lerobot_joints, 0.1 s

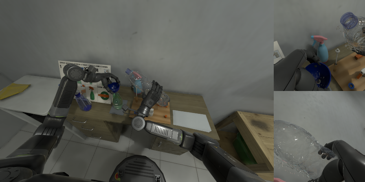R joints 41 11 -78 102 111 98 -58, 502 -10 222, 98 7 -19, 19 -65 73, 70, tips 16 4 126, 20 92 127, 4 86 126, -13 90 122, -28 105 101. L joints 35 36 -8 111 67 -86 26, 479 195 215, -11 -50 -86, -97 25 -2, 61, tips 15 -8 125, 24 -82 125, 6 -87 125, -10 -43 56, -22 -42 51. Torso joints 271. Base. Head 7 44. Camera 102 12 611, 68 9 -73, 12 -99 -1
{"right_j1.pos": 41.3, "right_j2.pos": 10.9, "right_j3.pos": -77.8, "right_j4.pos": 101.6, "right_j5.pos": 111.1, "right_j6.pos": 98.4, "right_j7.pos": -58.1, "right_grip.pos": 73, "right_thumb_x.pos": 16.5, "right_thumb_y.pos": 4.1, "right_thumb_z.pos": 125.8, "right_index_x.pos": 20.1, "right_index_y.pos": 91.7, "right_index_z.pos": 126.6, "right_middle_x.pos": 4.1, "right_middle_y.pos": 86.4, "right_middle_z.pos": 126.0, "right_ring_x.pos": -12.8, "right_ring_y.pos": 90.1, "right_ring_z.pos": 122.0, "right_little_x.pos": -28.2, "right_little_y.pos": 105.4, "right_little_z.pos": 101.5, "left_j1.pos": 34.8, "left_j2.pos": 36.2, "left_j3.pos": -7.9, "left_j4.pos": 111.0, "left_j5.pos": 66.7, "left_j6.pos": -86.3, "left_j7.pos": 26.5, "left_grip.pos": 64, "left_thumb_x.pos": 14.8, "left_thumb_y.pos": -8.4, "left_thumb_z.pos": 124.5, "left_index_x.pos": 23.6, "left_index_y.pos": -82.5, "left_index_z.pos": 125.0, "left_middle_x.pos": 6.4, "left_middle_y.pos": -86.5, "left_middle_z.pos": 125.3, "left_ring_x.pos": -10.2, "left_ring_y.pos": -42.6, "left_ring_z.pos": 56.0, "left_little_x.pos": -21.8, "left_little_y.pos": -41.9, "left_little_z.pos": 50.7, "t1.pos": 271.0, "forward.pos": 0.0, "left.pos": 0.0, "turn_left.pos": 0.0, "pan.pos": 6.9, "tilt.pos": 43.7}

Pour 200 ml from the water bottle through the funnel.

{"right_j1.pos": 38.1, "right_j2.pos": 13.1, "right_j3.pos": -68.5, "right_j4.pos": 105.5, "right_j5.pos": 115.3, "right_j6.pos": 96.7, "right_j7.pos": -50.8, "right_grip.pos": 57, "right_thumb_x.pos": 16.0, "right_thumb_y.pos": 26.5, "right_thumb_z.pos": 126.0, "right_index_x.pos": 20.1, "right_index_y.pos": 80.7, "right_index_z.pos": 127.6, "right_middle_x.pos": 4.1, "right_middle_y.pos": 72.4, "right_middle_z.pos": 124.0, "right_ring_x.pos": -12.7, "right_ring_y.pos": 86.6, "right_ring_z.pos": 122.1, "right_little_x.pos": -28.1, "right_little_y.pos": 105.4, "right_little_z.pos": 101.5, "left_j1.pos": 34.8, "left_j2.pos": 36.2, "left_j3.pos": -7.9, "left_j4.pos": 110.9, "left_j5.pos": 66.7, "left_j6.pos": -86.3, "left_j7.pos": 26.5, "left_grip.pos": 48, "left_thumb_x.pos": 15.1, "left_thumb_y.pos": -19.4, "left_thumb_z.pos": 124.4, "left_index_x.pos": 22.9, "left_index_y.pos": -77.9, "left_index_z.pos": 125.3, "left_middle_x.pos": 6.4, "left_middle_y.pos": -80.7, "left_middle_z.pos": 125.0, "left_ring_x.pos": -10.6, "left_ring_y.pos": -42.1, "left_ring_z.pos": 55.8, "left_little_x.pos": -21.4, "left_little_y.pos": -41.9, "left_little_z.pos": 50.5, "t1.pos": 270.9, "forward.pos": 0.0, "left.pos": 0.0, "turn_left.pos": 0.0, "pan.pos": 6.9, "tilt.pos": 43.7}
